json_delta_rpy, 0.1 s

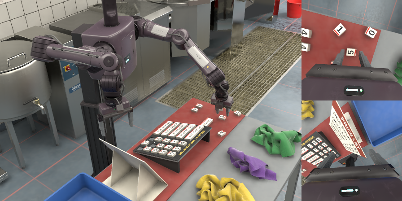R 289 -502 318, 0 0 -100, -68 -73 0, 110. L 614 109 51, 5 27 -96, 99 -17 0, 46. Base. Camera 852 -1497 1145, -32 78 -53, 94 35 -6

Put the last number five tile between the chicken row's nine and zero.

{}
